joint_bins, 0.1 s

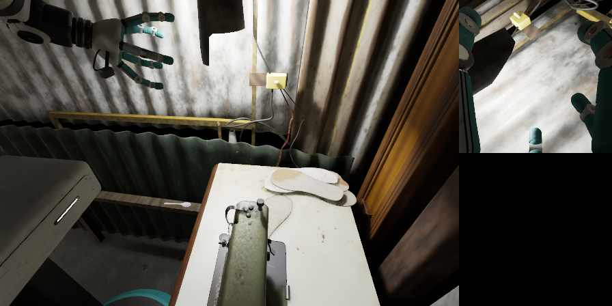R joints -97 7 127 -88 56 32, 201 520 432, 77 49 -41, -57 82 -9, 130, tips 0 -90 147, 73 -24 149, 32 43 153, -44 61 149, -85 -28 147. Torso joints 734. Camera 486 -48 589, -16 76 -63, 98 17 -6

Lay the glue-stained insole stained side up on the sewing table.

128 128 128 128 128 128 191 128 128 128 127 128 128 126 125 128 129 127 128 128 128 128 128
